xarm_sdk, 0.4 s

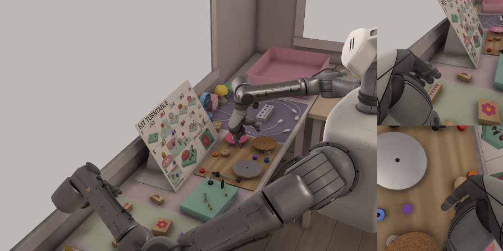R 604 -373 78, -34 -47 -82, 48 66 -58, 57, tips 11 2 134, 16 102 135, 7 47 80, -11 44 71. L 676 313 167, -29 -42 -86, -74 67 -7, 104, tips 9 10 133, 25 -112 135, 7 -113 135, -11 -113 131. Base. Camera -202 1037 1114, 53 -67 -51, -80 -60 -5
right.set_servo_cartesian([603.8, -373.2, 77.9, -144.9, 0.0, 144.3])
right.set_gripper_position(464)
right.move_thumb(10.6, 1.8, 133.5)
right.move_index(16.4, 101.8, 135.5)
right.move_middle(6.7, 47.2, 80.3)
right.move_ring(-10.7, 43.6, 70.9)
left.set_servo_cartesian([675.9, 312.9, 166.6, -175.0, -30.2, -134.9])
left.set_gripper_position(850)
left.move_thumb(8.8, 9.9, 133.1)
left.move_index(24.9, -112.5, 134.8)
left.move_middle(6.5, -112.5, 135.3)
left.move_ring(-11.4, -113.3, 131.3)
base.move(0.0, 0.0, 0.0)

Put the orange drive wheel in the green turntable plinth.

right.set_servo_cartesian([623.5, -354.8, 80.3, -152.6, 0.0, 122.9])
right.set_gripper_position(267)
right.move_thumb(14.9, 19.0, 122.0)
right.move_index(16.5, 84.5, 125.7)
right.move_middle(6.7, 47.5, 80.7)
right.move_ring(-10.7, 43.6, 71.0)
left.set_servo_cartesian([675.9, 312.7, 166.6, -175.1, -30.2, -134.9])
base.move(0.0, -0.1, 0.0)
